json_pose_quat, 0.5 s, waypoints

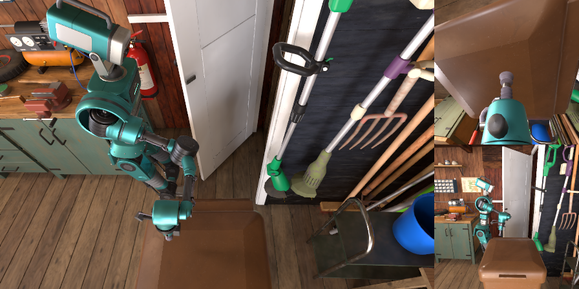R 239 -522 972, -11 -12 -99, -2 99 -12, 40. Camera 452 -742 1811, -6 59 -80, 100 3 -5
{"arm": {"position": [0.239, -0.522, 0.972], "rotation": [0.058, 0.007, -0.997, 0.059], "gripper": 0.040}}

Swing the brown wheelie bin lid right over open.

{"arm": {"position": [0.239, -0.544, 0.936], "rotation": [-0.003, 0.013, -1.000, 0.002]}}
